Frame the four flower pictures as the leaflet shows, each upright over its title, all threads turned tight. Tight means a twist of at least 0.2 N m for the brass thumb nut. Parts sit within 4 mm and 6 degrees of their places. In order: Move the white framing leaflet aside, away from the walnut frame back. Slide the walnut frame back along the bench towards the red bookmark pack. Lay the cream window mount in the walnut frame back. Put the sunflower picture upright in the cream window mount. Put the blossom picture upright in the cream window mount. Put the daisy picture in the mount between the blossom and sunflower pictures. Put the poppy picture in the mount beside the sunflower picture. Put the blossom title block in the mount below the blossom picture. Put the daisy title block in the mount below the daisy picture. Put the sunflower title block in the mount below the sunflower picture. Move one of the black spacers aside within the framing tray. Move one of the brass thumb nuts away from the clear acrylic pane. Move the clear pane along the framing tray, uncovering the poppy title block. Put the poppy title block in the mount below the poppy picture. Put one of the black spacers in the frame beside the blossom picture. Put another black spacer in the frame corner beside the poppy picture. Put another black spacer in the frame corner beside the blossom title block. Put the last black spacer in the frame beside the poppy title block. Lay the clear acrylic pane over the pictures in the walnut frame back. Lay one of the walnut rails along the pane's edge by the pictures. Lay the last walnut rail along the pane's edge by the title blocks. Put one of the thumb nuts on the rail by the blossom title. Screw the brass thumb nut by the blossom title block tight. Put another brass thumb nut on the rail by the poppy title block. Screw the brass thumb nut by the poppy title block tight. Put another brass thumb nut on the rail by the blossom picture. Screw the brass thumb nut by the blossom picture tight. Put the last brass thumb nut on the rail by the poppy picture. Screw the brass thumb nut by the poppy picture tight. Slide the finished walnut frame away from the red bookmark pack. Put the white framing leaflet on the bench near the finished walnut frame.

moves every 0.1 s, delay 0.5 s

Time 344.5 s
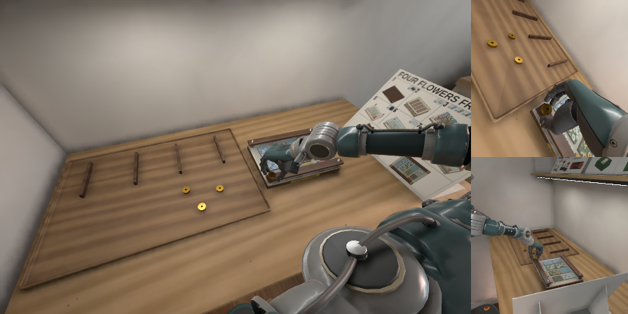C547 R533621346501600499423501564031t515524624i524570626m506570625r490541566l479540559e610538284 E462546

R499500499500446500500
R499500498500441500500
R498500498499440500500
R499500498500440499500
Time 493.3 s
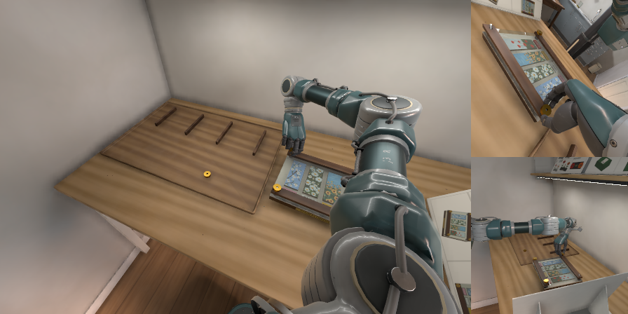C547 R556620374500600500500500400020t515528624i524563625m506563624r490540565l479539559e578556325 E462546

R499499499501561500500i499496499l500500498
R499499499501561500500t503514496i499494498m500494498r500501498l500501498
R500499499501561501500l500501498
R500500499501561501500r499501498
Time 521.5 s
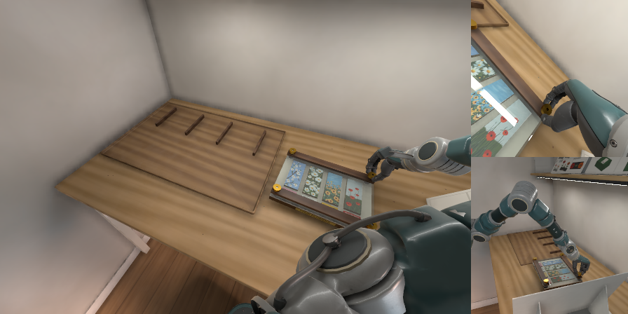C547 R617620345500600500521500598017t515530624i524562625m506562625r490543556l478542551e603510269 E462546

R502498497500525499500
R502498497500525499500
R502498498500528499500
R502498498500532499500
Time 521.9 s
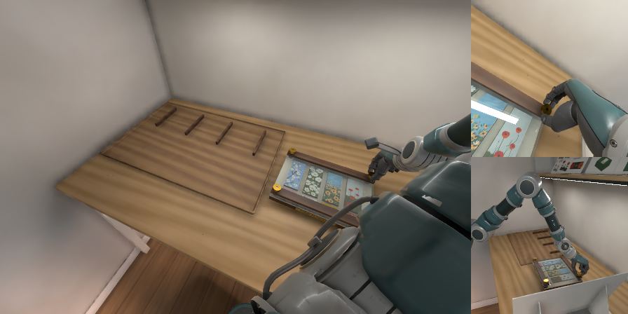C547 R617620345500600500551500586017t515530624i524562625m506561625r490543556l478542551e588500288 E462546

R502498498500535500500
R501498497500539500500
R501498497499548500500
R501499497499556500500e492515511
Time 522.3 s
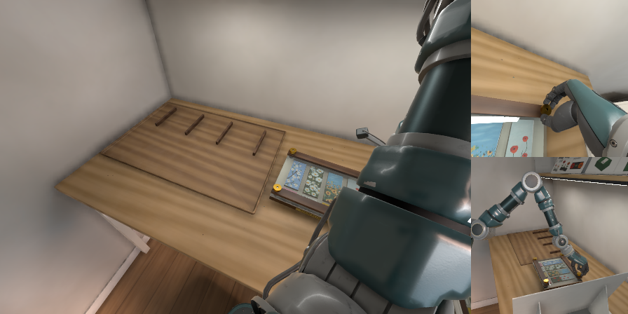C547 R617620344500600501579500561017t516529625i524562625m506560625r490543556l478542551e568499308 E462546

R501499497499560500500e520508502
R501499497499554499500t502511498i499497499m500496498e537506497
R501498497499532499500t501503500i500499500m500499500
Rt502500500i500501500m500501500
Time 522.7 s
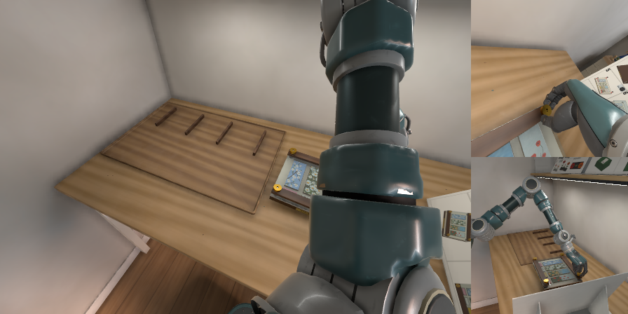C547 R617621344499600501599501512017t514528625i524561625m506560624r490543556l478542551e544508324 E462546

Rt502500499i500503500m500502500
Rt502500499i500503500m500503500
Rt502499500i500504500m500503500
Rt502497500i500506500m500507500r500499502l500499501
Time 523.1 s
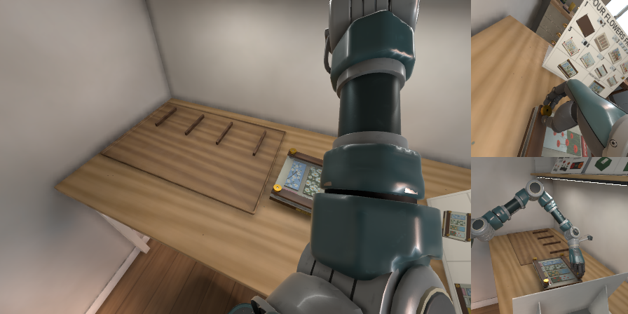C547 R617621344500600501582500443018t512527625i523561625m506560624r490543556l478542551e548512326 E462546

Rt502498500r500497503l501497503
Rt502499500m500505501r500498506l500499504
Rt501501500i500502501r500499504l500500505
Rr500500503l501499505
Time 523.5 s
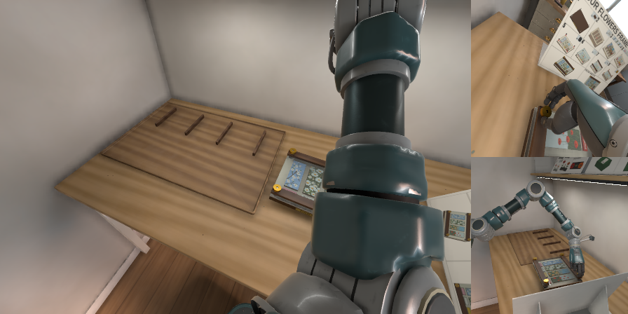C547 R617621344500600500577500436024t513524625i523563625m506562625r490543556l478542551e550512326 E462546

Rr500500502
Rt500501500r500500502l501499503
Rr500500502
Rr500500502
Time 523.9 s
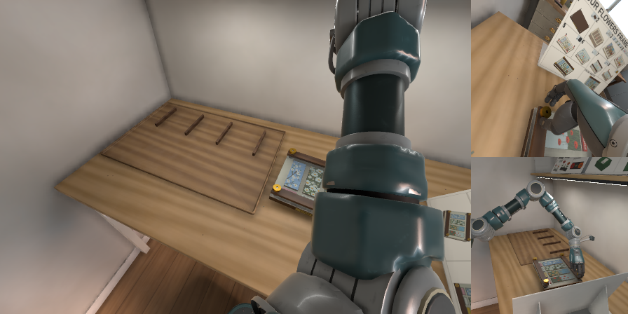C547 R617621344500600500577500436032t515522625i523569625m506569625r490540560l478540554e550512326 E462546

Rr500500502
hold
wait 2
R500498499500478500500e508488490
R499498501500455500500e506479485
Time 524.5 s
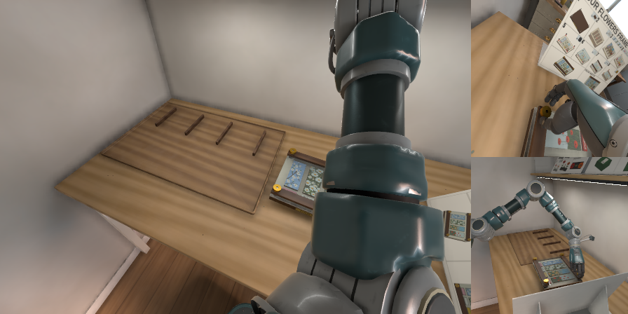C547 R617621344500600500577500436031t515523625i523570626m506569625r490540565l479539560e550512326 E462546

R498498501501447501500
R498498501500449500500
R498499500500451500500e463520520
R497500500500453501500e474525519
R499499500500452500500e504515508
R501498499501448500500e537496492
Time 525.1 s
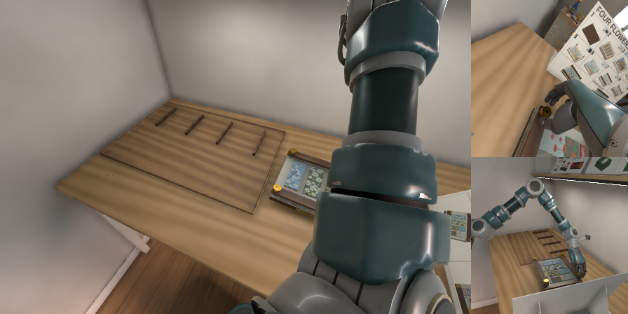C547 R617620344501600500593499463032t515523625i523570626m506570625r490540566l479539560e551507322 E462546

R502499498501445500500e555489482
R501500498501445500500
R500500500501445500500
R498500500501444500500e536518496
